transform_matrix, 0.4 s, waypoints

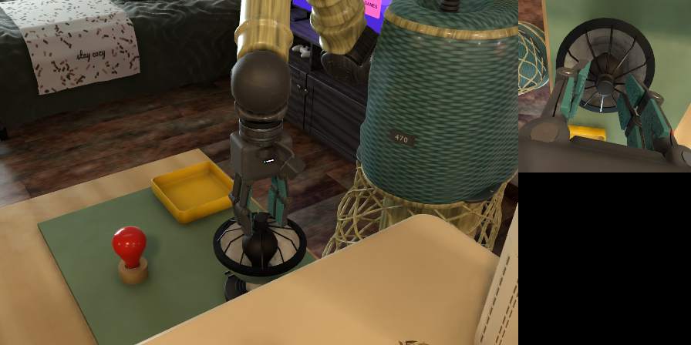R 731 -9 184, -1 0 -100, 88 -48 -1, 48. Camera 1309 424 731, -67 -51 -54, -61 79 1
matrix: 0.481 0.877 -0.008 0.731 0.877 -0.481 0.003 -0.009 -0.001 -0.008 -1.000 0.184; gripper: 0.048

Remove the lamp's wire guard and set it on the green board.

matrix: 0.481 0.877 -0.007 0.731 0.877 -0.481 0.003 -0.010 -0.001 -0.008 -1.000 0.184; gripper: 0.008
